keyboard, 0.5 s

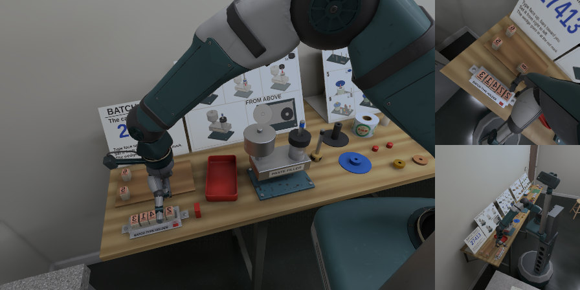R -164 504 350, 11 80 -59, -15 60 79, 67, tips 20 -22 118, 24 79 98, 5 40 64. Camera 576, -5 66 75, 100 7 0

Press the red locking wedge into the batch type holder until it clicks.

> d73 r5 w12 e1 x9 thumb -4 8 4
